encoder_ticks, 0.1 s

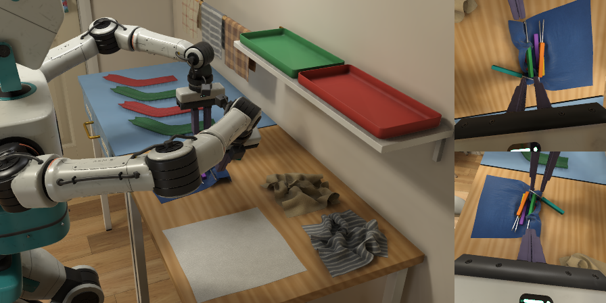R joints 104 35 -105 81 -51 63 -53, 534 -63 842, 0 55 -83, 100 0 -1, 0. L joints 108 17 -105 72 -70 86 -40, 539 88 840, 0 0 -100, -100 3 0, 19. Torso joints 198. Base. Camera 96 -1138 1554, 34 80 -50, 92 -39 0
3229,2443,855,2975,1463,2763,1448,0,3277,2240,851,2863,1248,3031,1592,19,198,0,0,2048

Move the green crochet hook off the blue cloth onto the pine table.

3204,2433,865,2944,1467,2753,1419,5,3274,2231,853,2863,1247,3029,1596,19,198,0,0,2048
